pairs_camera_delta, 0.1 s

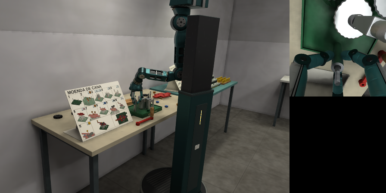R -70 42 1627, -4 96 27, 61 24 -76, 16, tips 0 -17 151, 14 8 152, -14 8 152. Base. Camera 576, 4 -96 -27

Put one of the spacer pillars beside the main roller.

position x=+0 y=+0 z=+0 rotation rx=+0.0 ry=+0.0 rz=-0.1 grip=+2 thumb thumb_x=+0 thumb_y=-1 thumb_z=+0 index index_x=+1 index_y=+1 index_z=+0 middle middle_x=-1 middle_y=+1 middle_z=+0 | base forward=+0 left=+0 turn_left=+0.0
